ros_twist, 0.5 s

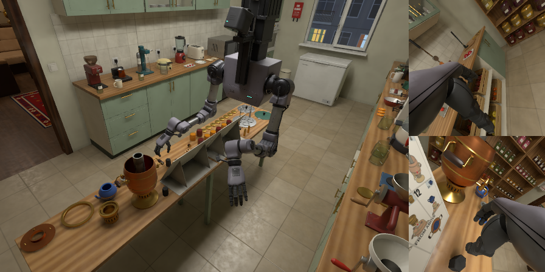R 420 -355 161, 2 0 -100, 97 -23 1, 52, tips 15 13 124, 24 80 125, 5 81 125, -11 40 66, -27 38 59. L 540 286 319, 4 25 -97, -83 -53 -17, 96, tips 15 12 123, 26 -105 124, 5 -106 125, -16 -106 122, -40 -102 103. Base. Camera 1188 607 1117, -65 -52 -55, -64 77 4

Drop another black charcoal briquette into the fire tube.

right_twist: {linear: {x: -0.090, y: -0.033, z: -0.127}, angular: {x: 0.00, y: 0.02, z: -0.20}}
right_gripper: {position: 0.052}
right_thumb: {thumb_x: 0.000, thumb_y: 0.000, thumb_z: 0.000}
right_index: {index_x: 0.000, index_y: 0.000, index_z: 0.000}
right_middle: {middle_x: 0.000, middle_y: 0.000, middle_z: 0.000}
right_ring: {ring_x: 0.000, ring_y: 0.000, ring_z: 0.000}
right_little: {little_x: 0.000, little_y: 0.000, little_z: 0.000}
left_twist: {linear: {x: 0.000, y: 0.000, z: 0.000}, angular: {x: 0.00, y: 0.00, z: 0.00}}
left_gripper: {position: 0.096}
left_thumb: {thumb_x: 0.000, thumb_y: 0.000, thumb_z: 0.000}
left_index: {index_x: 0.000, index_y: 0.000, index_z: 0.000}
left_middle: {middle_x: 0.000, middle_y: 0.000, middle_z: 0.000}
left_ring: {ring_x: 0.000, ring_y: 0.000, ring_z: 0.000}
left_little: {little_x: 0.000, little_y: 0.000, little_z: 0.000}
cmd_vel: {linear: {x: 0.000, y: 0.000}, angular: {z: 0.000}}
